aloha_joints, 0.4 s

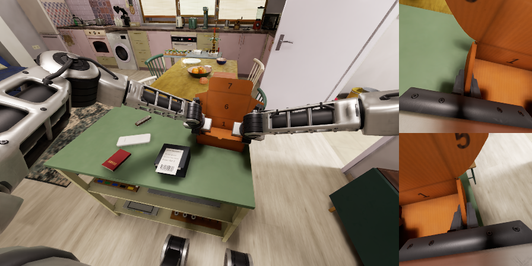R joints 97 20 -123 93 51 -57 99, 569 -95 33, 63 -6 -77, -9 -100 1, 7. L joints 96 21 -124 86 58 -45 82, 588 97 18, 58 -6 -81, -9 -100 0, 8. Torso joints 210. Base. Camera 115 16 436, 72 14 -68, 19 -98 0
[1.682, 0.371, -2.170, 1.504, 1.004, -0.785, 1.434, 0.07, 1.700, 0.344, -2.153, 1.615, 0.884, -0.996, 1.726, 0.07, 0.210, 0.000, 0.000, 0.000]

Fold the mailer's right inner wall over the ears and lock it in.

[1.681, 0.374, -2.166, 1.502, 1.010, -0.785, 1.425, 0.08, 1.698, 0.345, -2.143, 1.612, 0.889, -1.002, 1.715, 0.00, 0.208, 0.000, 0.000, 0.001]
